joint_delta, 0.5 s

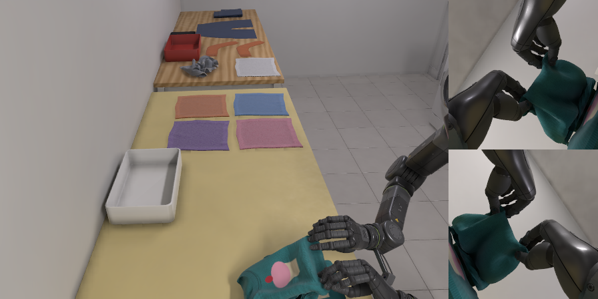R joints 13 29 -57 111 -99 -43 80, 452 -46 160, 99 0 -12, 10 53 84, 1, tips 19 41 124, 22 59 127, 3 56 127, -13 48 122, -28 50 109. L joints 5 26 -46 112 -107 -35 85, 452 60 160, 99 0 -13, -11 52 -84, 0, tips 21 -43 123, 22 -61 127, 5 -55 126, -13 -49 122, -28 -50 109. Torso joints 302. Base. Camera 661 573 823, 0 -85 -53, -100 2 -3

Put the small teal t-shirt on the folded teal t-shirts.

R481507481494465474522499t498516494i498485495m501493496r500500500l500500500 L484513476492464463527500t500470482i498527488m500510495r500500500l500500500 B500500500
